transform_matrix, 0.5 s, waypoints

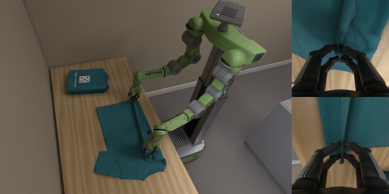R 514 -199 849, 13 0 -99, 99 -1 13, 0, tips 19 -3 147, 18 13 147, -18 12 147, -18 -3 145. L 584 304 862, 21 0 -98, -98 1 -21, 0, tips 19 2 146, 18 -14 147, -18 -6 148, -18 6 145. Base. Camera 925 829 2100, -31 -60 -74, -92 37 8
right matrix: 0.007 0.991 0.134 0.514 1.000 -0.007 0.001 -0.199 0.002 0.134 -0.991 0.849; gripper: 0.000; thumb: 0.019 -0.003 0.147; index: 0.018 0.013 0.147; middle: -0.018 0.012 0.147; ring: -0.018 -0.003 0.145
left matrix: -0.010 -0.979 0.205 0.584 -1.000 0.010 0.000 0.304 -0.002 -0.205 -0.979 0.862; gripper: 0.000; thumb: 0.019 0.002 0.146; index: 0.018 -0.014 0.147; middle: -0.018 -0.006 0.148; ring: -0.018 0.006 0.145
base: 0.000 0.000 0.000

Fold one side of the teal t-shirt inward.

right matrix: 0.006 0.991 0.133 0.494 1.000 -0.006 0.001 -0.197 0.002 0.133 -0.991 0.860; thumb: 0.019 0.025 0.130; index: 0.018 -0.026 0.123; middle: -0.018 -0.026 0.123; ring: -0.018 0.030 0.122
left matrix: -0.008 -0.978 0.207 0.550 -1.000 0.008 0.000 0.306 -0.002 -0.207 -0.978 0.884; thumb: 0.018 -0.024 0.129; index: 0.018 0.025 0.123; middle: -0.018 0.033 0.120; ring: -0.018 -0.027 0.123
